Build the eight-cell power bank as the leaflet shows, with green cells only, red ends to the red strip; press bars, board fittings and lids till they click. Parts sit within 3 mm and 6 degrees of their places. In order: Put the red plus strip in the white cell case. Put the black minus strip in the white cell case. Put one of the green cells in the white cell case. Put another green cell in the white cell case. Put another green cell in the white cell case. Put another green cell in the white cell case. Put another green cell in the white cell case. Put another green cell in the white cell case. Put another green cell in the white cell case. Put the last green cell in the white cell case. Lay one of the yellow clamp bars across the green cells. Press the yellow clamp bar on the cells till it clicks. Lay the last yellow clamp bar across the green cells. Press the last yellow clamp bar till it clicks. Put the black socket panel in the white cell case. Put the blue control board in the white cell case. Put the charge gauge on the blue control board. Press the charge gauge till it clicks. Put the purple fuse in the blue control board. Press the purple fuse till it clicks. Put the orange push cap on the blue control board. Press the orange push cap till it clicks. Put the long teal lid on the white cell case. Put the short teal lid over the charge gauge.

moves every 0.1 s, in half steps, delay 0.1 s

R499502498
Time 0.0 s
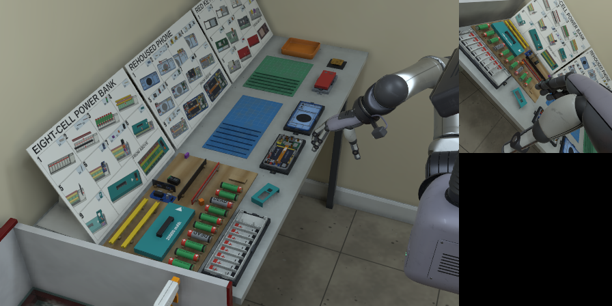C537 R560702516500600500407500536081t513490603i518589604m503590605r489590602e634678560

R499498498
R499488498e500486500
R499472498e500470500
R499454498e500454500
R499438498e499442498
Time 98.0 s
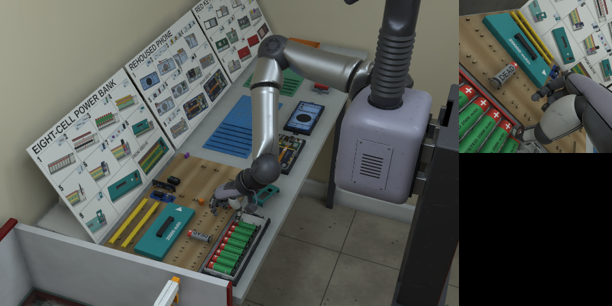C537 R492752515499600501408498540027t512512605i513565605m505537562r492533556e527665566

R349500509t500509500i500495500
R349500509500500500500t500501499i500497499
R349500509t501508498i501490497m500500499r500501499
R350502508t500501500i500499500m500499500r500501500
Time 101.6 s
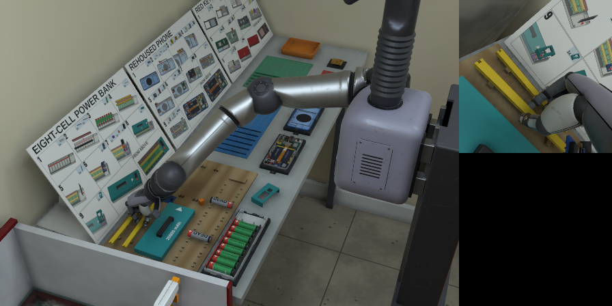C537 R440760518500600500408500540002t512528605i513548606m505537559r492534552e520681544

R571458474e508444547
R599472462m500500497r500500498e510450550
R619486455
R629494452m500500498r500500498
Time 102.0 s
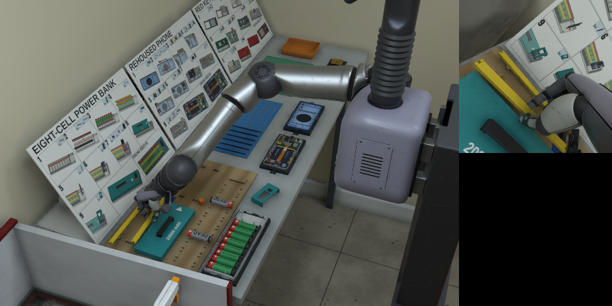C537 R449753515500600500408500540002t512528604i513548606m505537556r492534550e521673551

R634498451
R634500451m500501498r500501498
R634502451
R634502451500502500500e500496500
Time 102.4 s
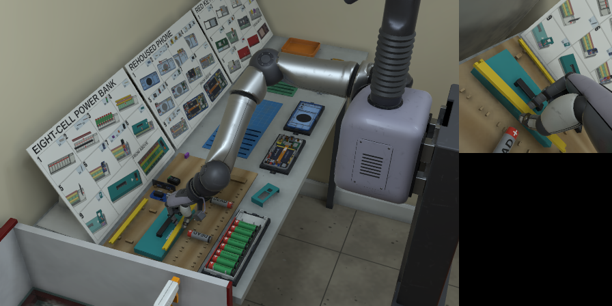C537 R469752508500600500408500540002t512528604i513548606m505537554r492534548e522668555

R632502452
R628502453t502510497r499501499
R614504459
R595508466
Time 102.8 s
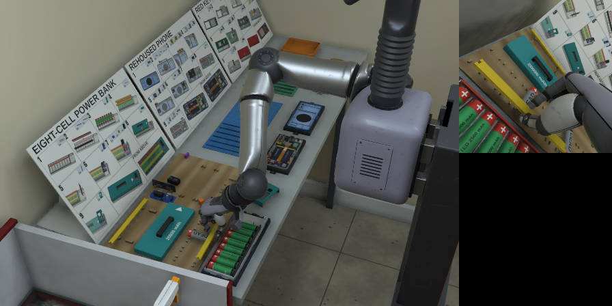C537 R490752500500600500408500540002t512528604i513548606m505538553r492535547e522667554

R569512475
R548516481
R527514489
hold
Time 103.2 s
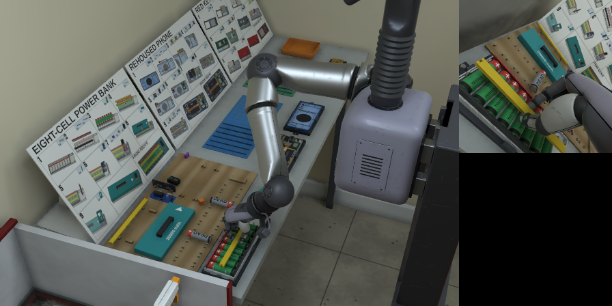C537 R503753496500600500409500540002t513528604i513548606m505538553r491536547e520669550

hold
R502504499
hold
hold
hold
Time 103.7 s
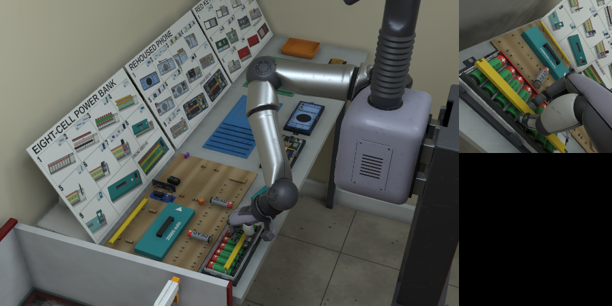C537 R504755495500600500409500540002t513528604i513548606m505538553r491536547e520670549

R498502501501500504500
R498504501
R498504501502500506500
R497510500
R499514498
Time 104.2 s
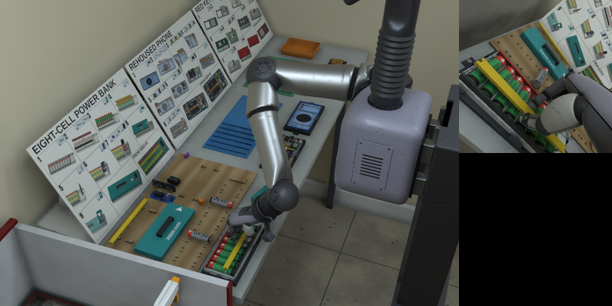C537 R504755495498600501409497540002t513528604i513548606m505538553r491536547e520671548

R502514499
hold
R504506499
hold
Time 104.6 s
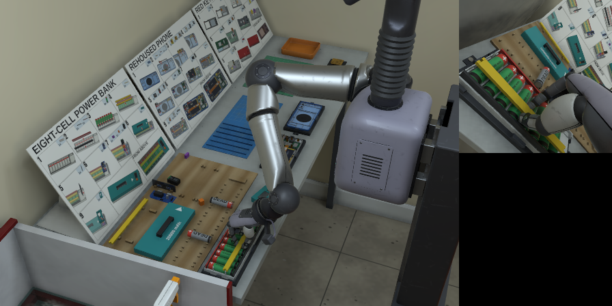C537 R504756495497600501409497540002t513528604i513548606m505538553r491536547e520672547

hold
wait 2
Rt501505499i501495499
Rt500499500i500499500
Rt500498500i500501500
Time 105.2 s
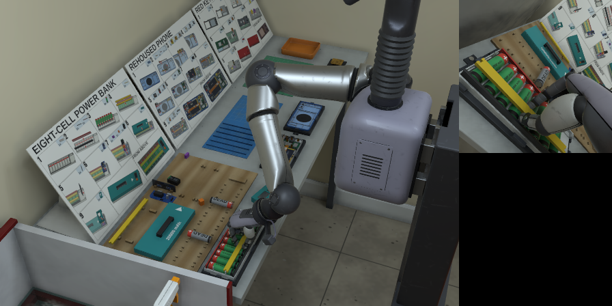C537 R504757495497600501409497540003t513528604i513548606m505538553r491536547e520672547

Rt500497500i500502500
Rt500496500i499504499
Rt500495500i499506499m500500502r500499502
Rt500495500m500497504r500499504
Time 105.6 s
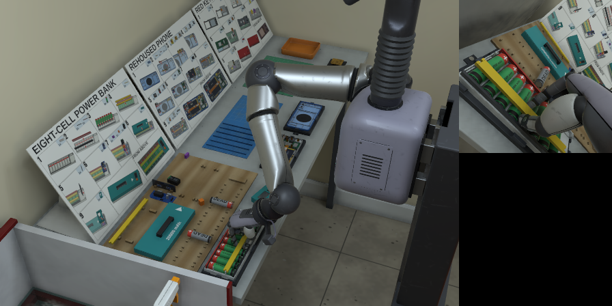C537 R504757495497600501409497540006t513526604i513550606m505538553r491536547e520672547

Rt500495500i500502500m500499504r500499504
R500498500t500495500m500499506r501499505
R502486499i500499500r501499505
R505480496499500498500t500502501i501494500m500500505
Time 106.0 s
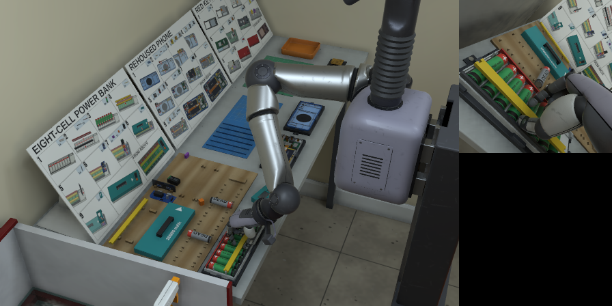C537 R504756495497600501409497540009t513524604i513555606m505536557r491534551e520672547

R511480494499500496500i501494500r500500503
R512490493498500494500i501494500
R511504494t500505500
R508514497t500505500
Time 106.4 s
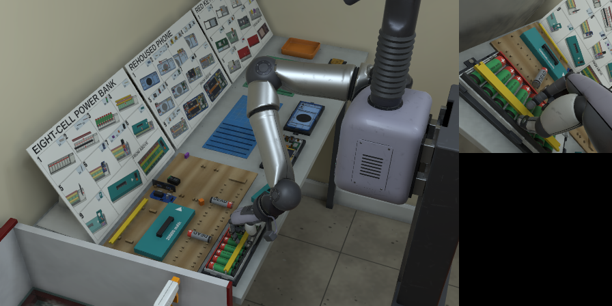C537 R505754494499600501409498540005t513525605i514549606m506536562r492534555e520670548

R504520499t500502499i500498499e498516501
R504524499t500505498i501494498m500500499r500500499
R504528499t500502500i499500500m500500501r500500499
R506530498r500499500
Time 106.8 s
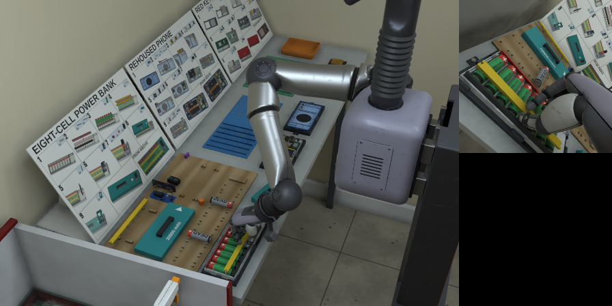C537 R506754494498600500409499541000t513529604i514547605m505536562r492534556e520671548

Rt499500501m500500501r500500501
R506522498
R506514498i499502501
R506504498i500503501
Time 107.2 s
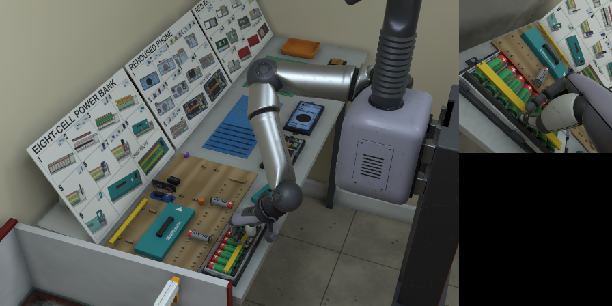C537 R506754494497600500409497541000t513531605i514546605m506536563r492534556e520671548

R506494498
R504490499r500500499
hold
Ri500499500
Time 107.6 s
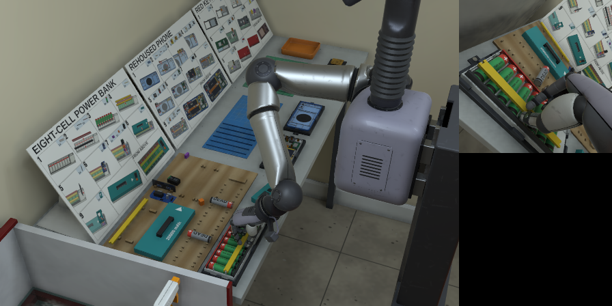C537 R506754494499600500409499540000t512531605i514549606m505536563r492534556e520671548

R500498500
hold
hold
R490494503
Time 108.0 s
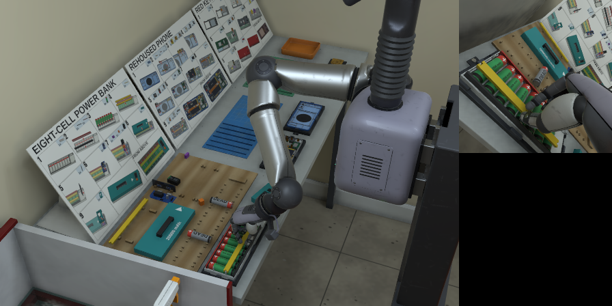C537 R506753494500600500409500540000t512531605i514548606m506536563r492534555e520670548

R474488509t500497500i499503500
R443486521t500494500i499506500
R414490533
R389494542e511482534
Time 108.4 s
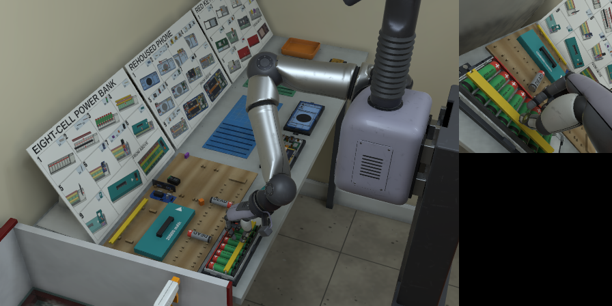C537 R501751496500600500409500540004t512527605i513551606m506536563r492534555e520668550

R373498548e511492534
R366500552e508496524
R363502554e506504518
R360500554e501510504
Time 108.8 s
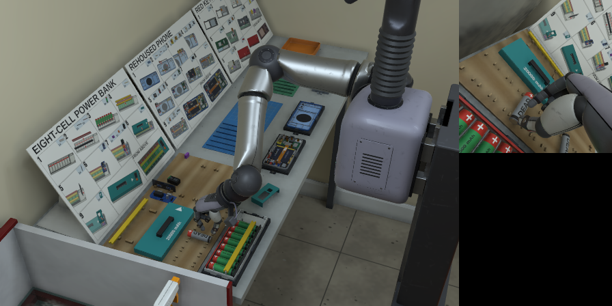C537 R482751503500600500409500540008t512525605i513554606m506536563r492534555e522666555

R360500554e499516498
R360500554
R360500554
R360502554
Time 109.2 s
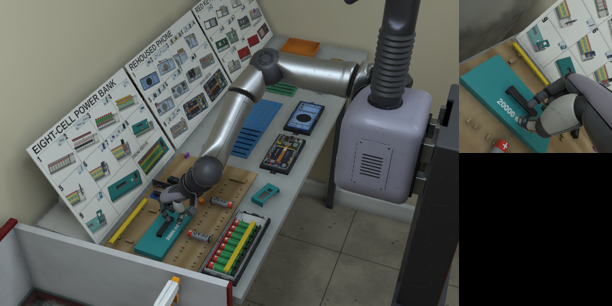C537 R460750512500600500409500540008t512525605i513554606m506536563r492534555e522668555

R363504551
R377514546
R398524537
R434534525
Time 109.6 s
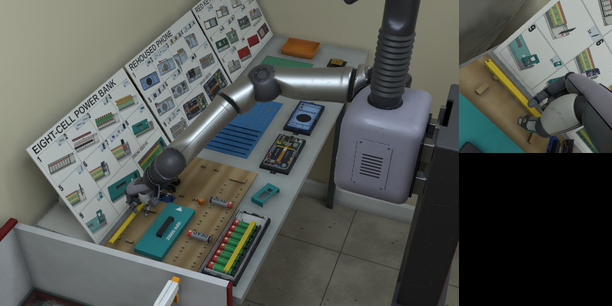C537 R439751520501600500409501540008t512525605i513554606m506536563r492534555e520675547

R464540512
R485532504
hold
hold
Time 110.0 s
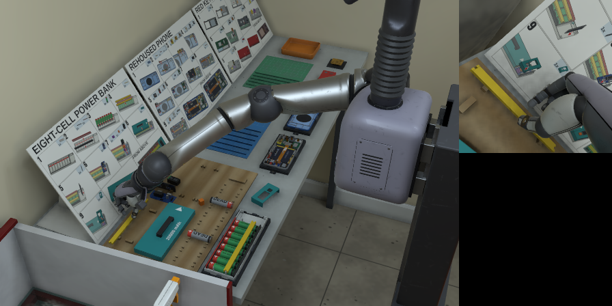C537 R432756522500600500408500540008t512525605i513554606m506536563r492534555e519684539

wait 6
R502502499
hold
hold
hold
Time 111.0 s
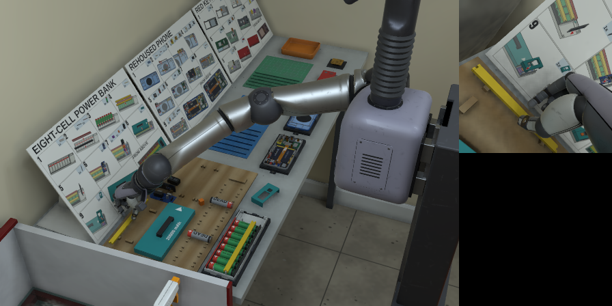C537 R432757522500600500409500540008t512525605i513554606m506536563r492534555e520685538

R502510499
R502518499
R502524499
R500524500
hold
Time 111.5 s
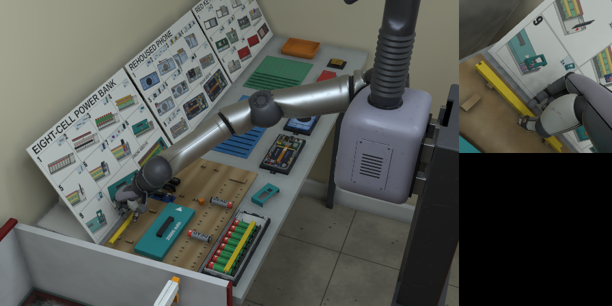C537 R432759522500600500408500540008t512525605i513554606m506536563r492534555e520687537

hold
hold
Rt500505500i501494500
Ri501493500
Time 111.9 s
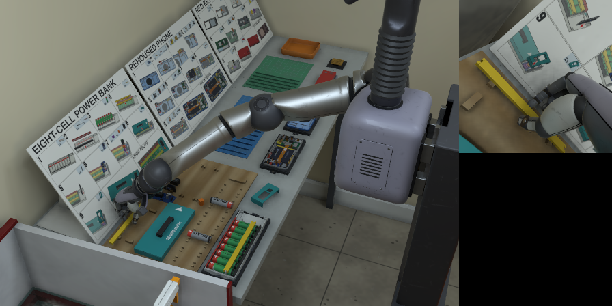C537 R432761522500600500409500540008t512525605i513554606m506536563r492534555e520688536

Rt500505500i501493500
Rt500501500i500495499
Rt501506498i501493497m500500499
Rt501510497i502490496m500500497r500500497
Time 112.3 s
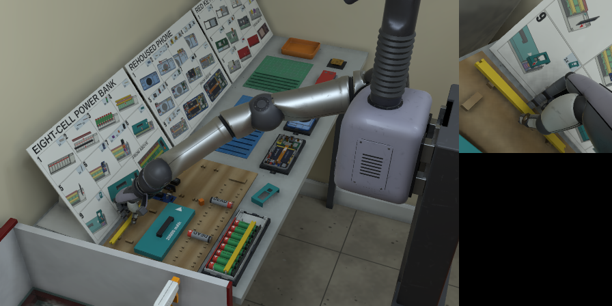C537 R432761522500600500409500540003t512527605i513549606m506536563r492534555e520688536

hold
R502490499t501511497m500500497
R503478498i501491497m500500497r500500498
R517460492t502510497r500500498
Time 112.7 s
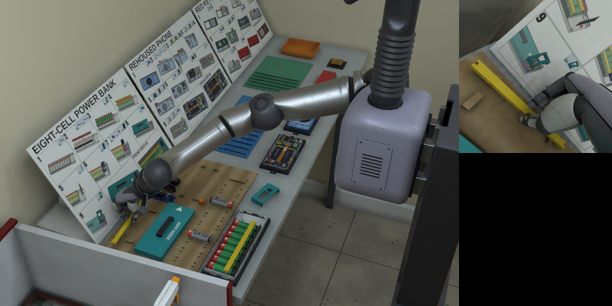C537 R432760522500600500408500540001t512528605i514548606m506536559r492534552e520688536

R539452485
R573458474m500500497r500500498
R603472464e510424576
R625486456t501509497r500500498e512438569
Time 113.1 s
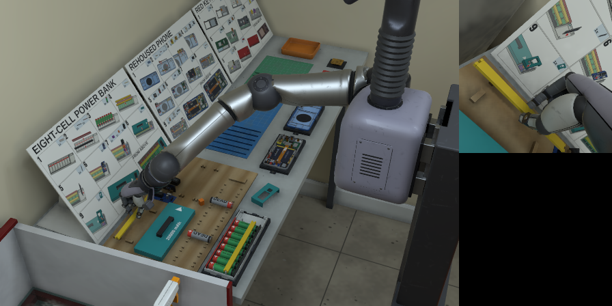C537 R439754519499600500408499540001t513529605i514548606m506537556r492534550e519679544

R634494451m500500498r500501498
R635498450
R637500452
R637502452m500501499r500501499
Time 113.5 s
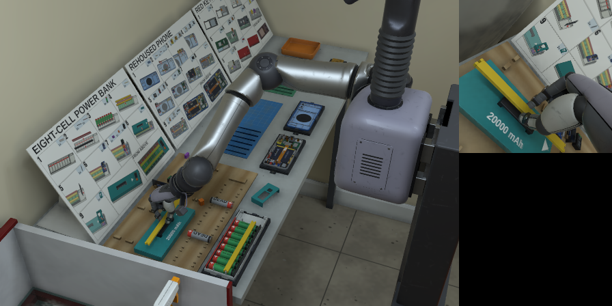C537 R459752512499600500408499540001t513529604i514548606m506537554r492535548e521670553

R637502452e504482509
R634502451e501494502
R629504452
R616504457
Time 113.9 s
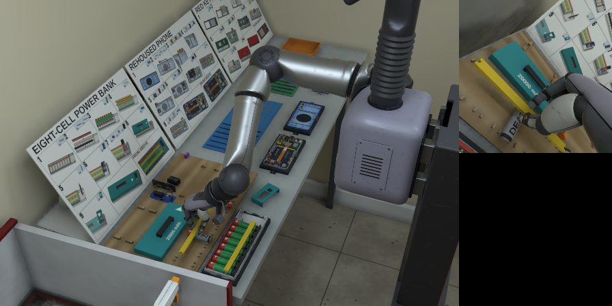C537 R480752504499600500409499540002t513529604i514548606m506538553r492536547e522667555

R598508463
R572512473
R549516483
R527514489
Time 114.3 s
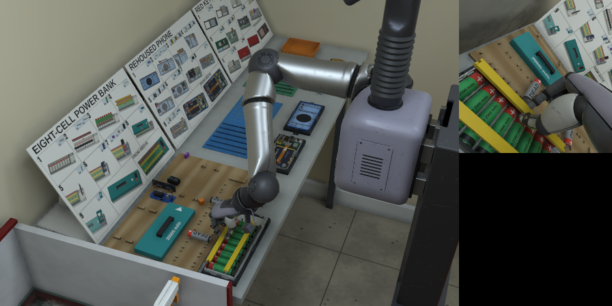C537 R495753499499600500409499540002t513529604i514548606m506538553r492536547e521667553

hold
hold
hold
hold
R500502500500502500500
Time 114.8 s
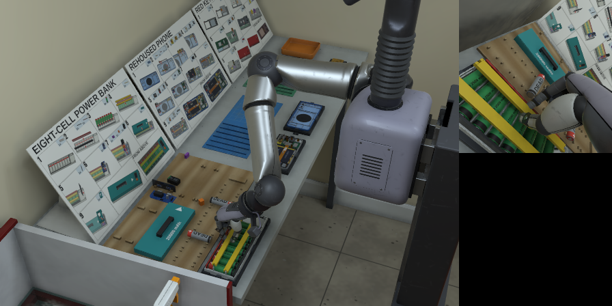C537 R497754498500600500409500540002t513529604i514548606m506538553r492536547e521669551

R498504501503504500500
R498510501
R500514500
R502514499501502502500
R503510498
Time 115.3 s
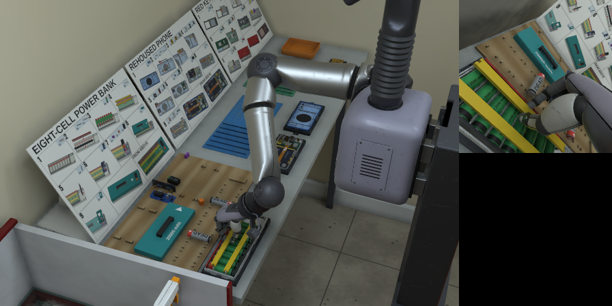C537 R497755498500600501409499542002t513529604i514548606m506538553r492536547e520669550

R503506498
R503504498
hold
hold
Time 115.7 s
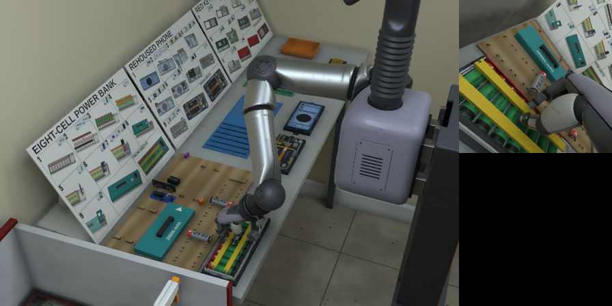C537 R497756498499600501410498543002t513529604i514549606m506538553r492536547e520670550

R500502500
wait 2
Rt500505499i500495499
Rt500501500i500501500
Rt500498500i500501500
Rt500497500i500503500
Rt501496500i500503500
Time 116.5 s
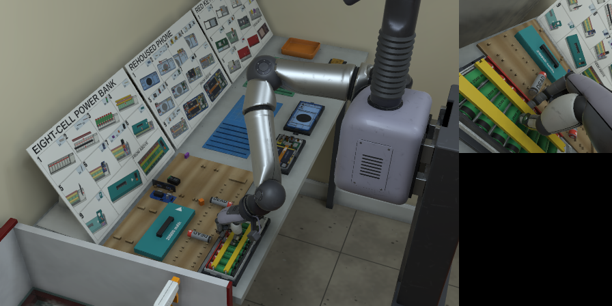C537 R497756498499600501409498542004t512527605i513550606m506538553r492536547e520670550

Ri500503500
Rt500499500i499503500m500499502r500499503
Rm500499504r500499504
Rm500500503r500499504
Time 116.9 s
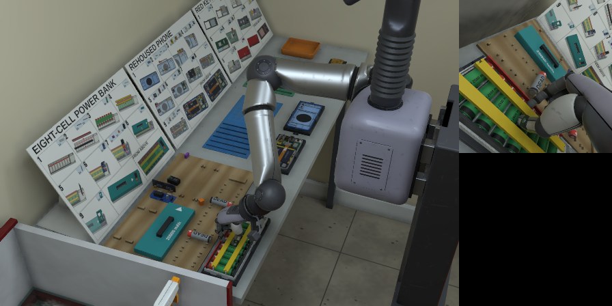C537 R497756498499600501409498542008t513524605i513553606m506537554r492535548e520670550

Ri500501499m500501503r500499503
R500496500t500506500i501494500m499500506r500499505
R502482499i501494500
R506480498499498498500
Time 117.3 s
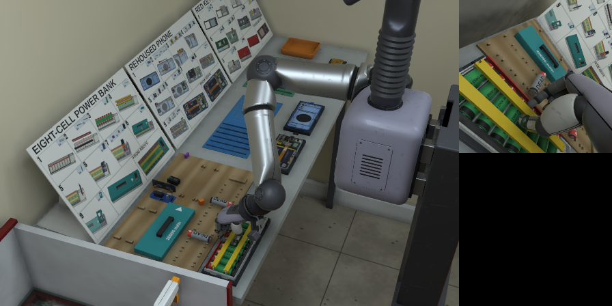C537 R497756498499600501409498542005t513527605i513552606m505537560r492534554e520670550

R514488495498496497500t500505499i500495498m500500501
R515504494498494497500t500509497i501491496m500500498r500500498
R511514494t501509497i501492497
R506522498t501509497i501492497m500500497r500500497
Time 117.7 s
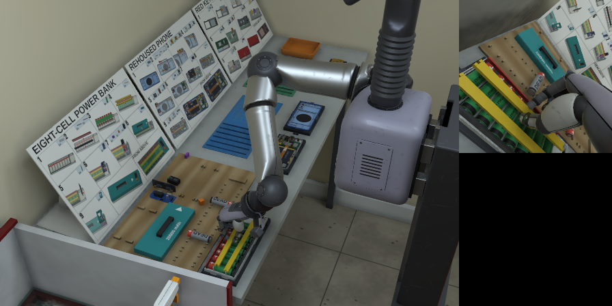C537 R499754497500600500409500541002t512529605i513549605m505537561r492534555e521668551

R503524498m500500497
R502520499r500500498e498516501
Rm500500497r500500498
R500506500
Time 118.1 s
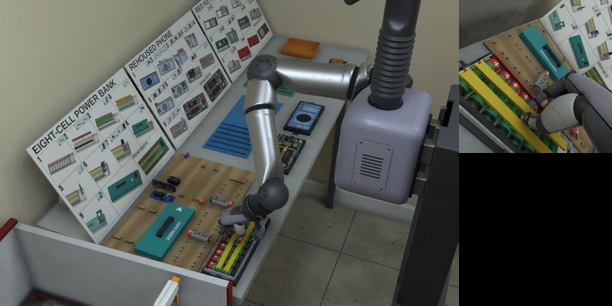C537 R499756497500600500408500540001t512530604i513550605m505537558r492534552e520670550

R500496500m500500497r500500498
R500488500
R500478500m500500498r500500498
R500476500m500500498r500501498
